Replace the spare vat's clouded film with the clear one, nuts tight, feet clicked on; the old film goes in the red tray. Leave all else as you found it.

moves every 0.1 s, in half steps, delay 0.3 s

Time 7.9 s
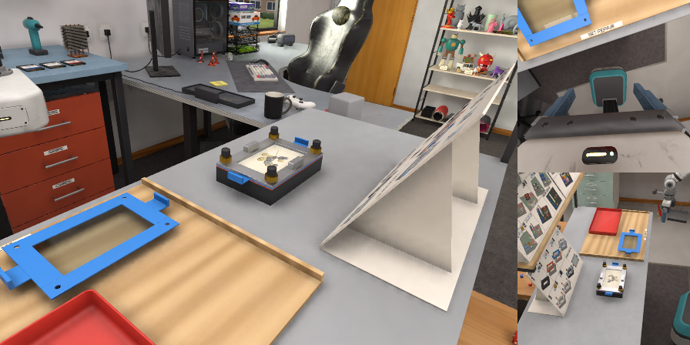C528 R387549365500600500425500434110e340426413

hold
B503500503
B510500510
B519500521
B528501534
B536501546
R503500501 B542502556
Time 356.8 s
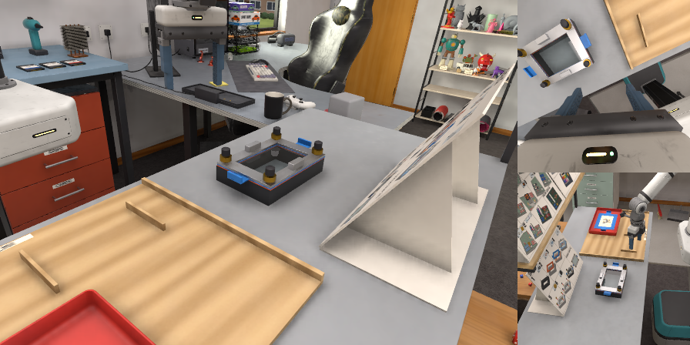C528 R470541410501600500414501449091e393429408

R500500500
hold
hold
hold
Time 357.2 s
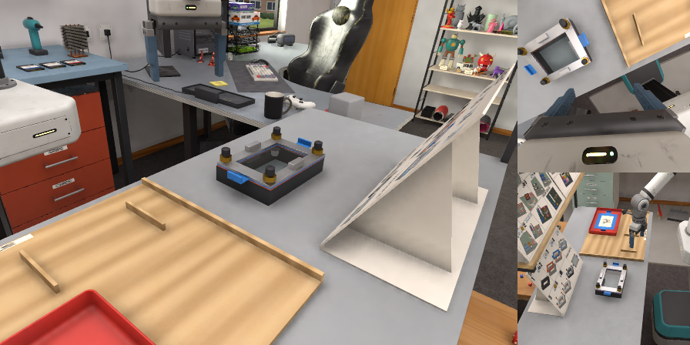C528 R469539410500600500414500449110e391429408

hold
hold
hold
hold
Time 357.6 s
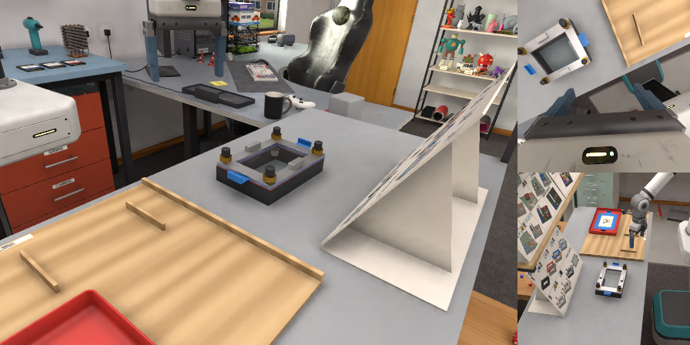C528 R469539410500600500414500449110e391429408

hold
hold
hold
hold
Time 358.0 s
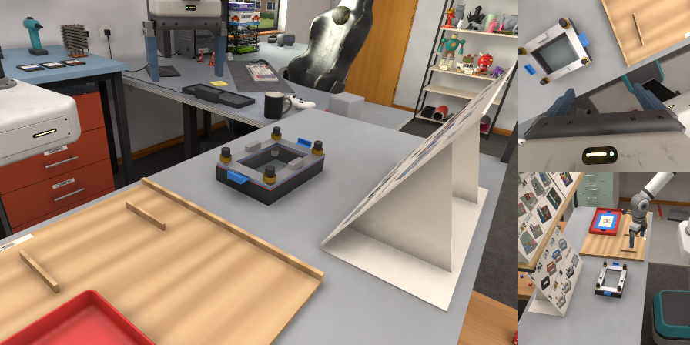C528 R469539410500600500414500449110e391429408

done
